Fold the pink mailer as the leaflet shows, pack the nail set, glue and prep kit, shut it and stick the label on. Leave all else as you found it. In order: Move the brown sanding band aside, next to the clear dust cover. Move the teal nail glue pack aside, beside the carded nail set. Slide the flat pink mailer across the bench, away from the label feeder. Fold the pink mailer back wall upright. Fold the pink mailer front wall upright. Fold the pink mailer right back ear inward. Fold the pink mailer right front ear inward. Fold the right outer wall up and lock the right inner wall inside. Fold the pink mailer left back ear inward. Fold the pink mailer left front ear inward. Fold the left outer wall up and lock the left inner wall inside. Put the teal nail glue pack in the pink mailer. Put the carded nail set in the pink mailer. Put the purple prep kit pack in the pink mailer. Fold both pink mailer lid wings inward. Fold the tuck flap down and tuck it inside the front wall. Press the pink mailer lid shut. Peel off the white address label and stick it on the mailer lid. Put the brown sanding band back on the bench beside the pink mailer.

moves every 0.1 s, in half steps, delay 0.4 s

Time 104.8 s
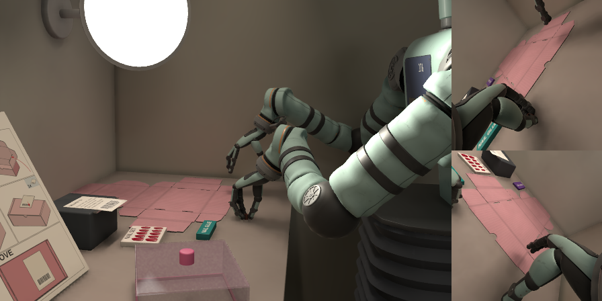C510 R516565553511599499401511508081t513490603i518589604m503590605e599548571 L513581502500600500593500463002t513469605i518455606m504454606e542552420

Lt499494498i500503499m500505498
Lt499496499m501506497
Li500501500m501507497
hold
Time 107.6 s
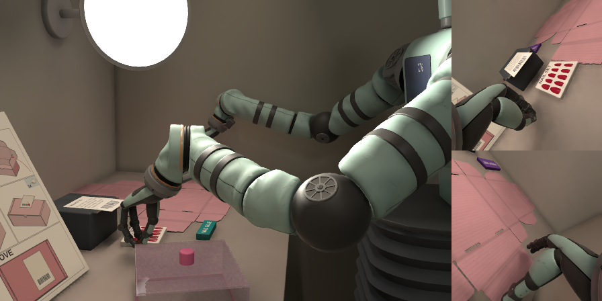C510 R483569584511599499401511508081t513490603i518589604m503590605e572537569 L460576441501600500593499463000t513465603i517459604m504453606e530539375

hold
hold
hold
hold
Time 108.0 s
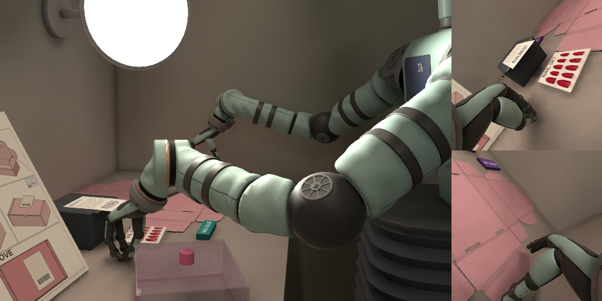C510 R483569584511599499401511508081t513490603i518589604m503590605e572537569 L456581439501600500593499463000t513465603i517459604m504453606e529539378

Lt499497499m500504498
Lt500501500m500501500
Li500499500m500499500
Lt500502500i500498500m500499500
Lt500502500i500497501m500498500
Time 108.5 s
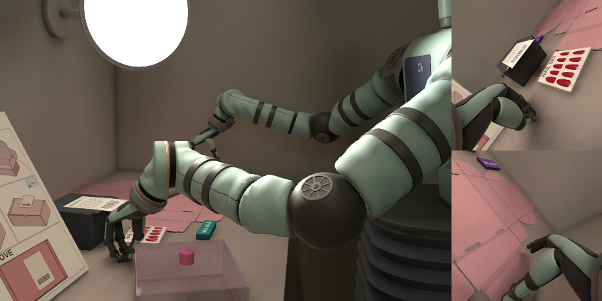C510 R483569584511599499401511508081t513490603i518589604m503590605e572537569 L456581439500600500593500463000t513465603i517459604m503453606e530539378

Lt500503500i500496501m500498500
Lt500507500i500488501m501493499
Lt500507501i500485501m501493499
Lt500506501i500485501m501494498
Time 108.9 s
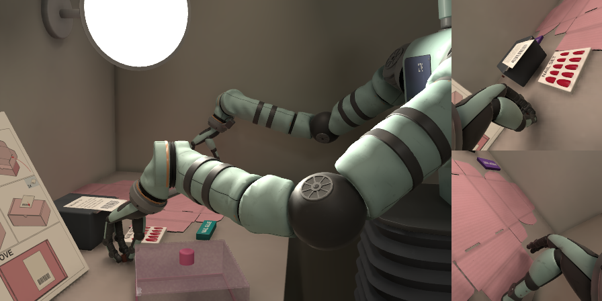C510 R483569584511599499401511508081t513490603i518589604m503590605e572537569 L456581439500600500593500463000t513467604i517458603m503450606e530539378

Li500493501m500498499
Li500500501m500501500
Li500503500
hold
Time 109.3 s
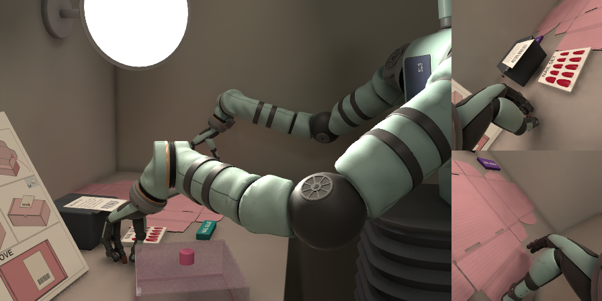C510 R483569584511599499401511508081t513490603i518589604m503590605e572537569 L456581439500600500593500463018t513474604i517444605m504443605e530539378

hold
hold
Lm499501500
hold
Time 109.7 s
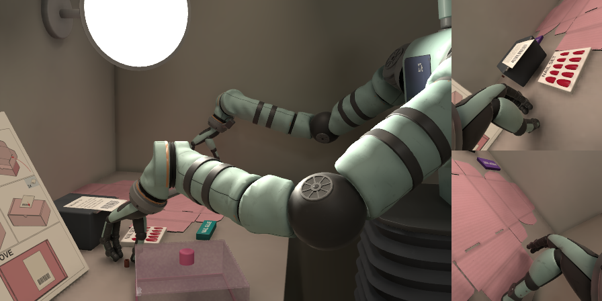C510 R483569584511599499401511508081t513490603i518589604m503590605e572537569 L456581439500600500593500463019t513476605i517444605m504444605e530539378

hold
hold
L506480502
L512462508t500503500i500498500m500497500
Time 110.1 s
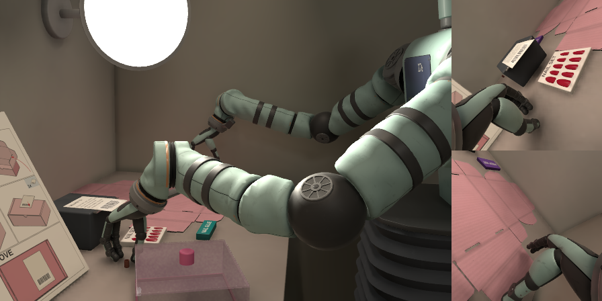C510 R483569584511599499401511508081t513490603i518589604m503590605e572537569 L456581439500600500593500463018t513476605i517445605m503445605e530539378

L526460526502498501500t500509500i500492500m500492500
L542468546500496500500t500511500i500490500m500489500
L553478558500490500500
L561484565500486500500
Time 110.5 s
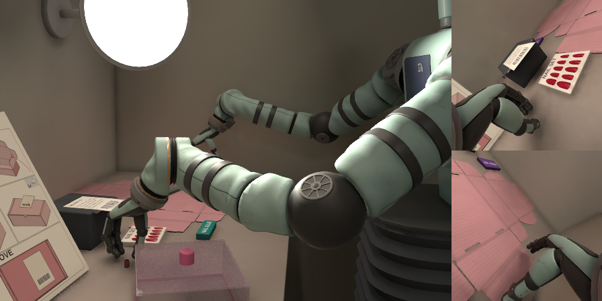C510 R483569584511599499401511508081t513490603i518589604m503590605e572537569 L457577440500600500593500463019t513476605i517444605m503444605e529538377

L566488568500486500500
L566488571500484500500
L566490571500484500500
L565492570500484500500e511520569
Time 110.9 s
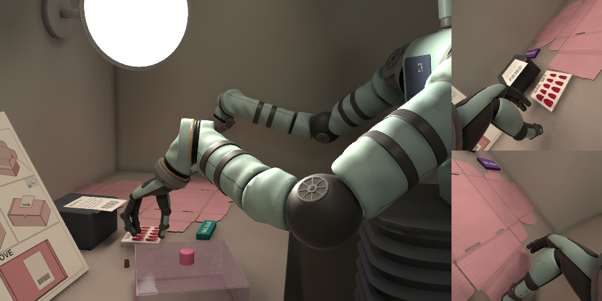C510 R483569584511599499401511508081t513490603i518589604m503590605e572537569 L468573453500600500595500470039t513487605i517435605m503434605e530541383

L565494570500488500500e512516567
L560494562
L537496535
L512498510501500498500
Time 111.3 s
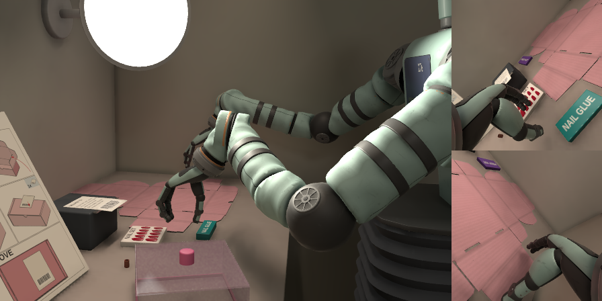C510 R483569584511599499401511508081t513490603i518589604m503590605e572537569 L480571467500600500598500480040t513487605i517434605m503433605e532546393

hold
hold
L501522498500502500500
L503546499500504500500
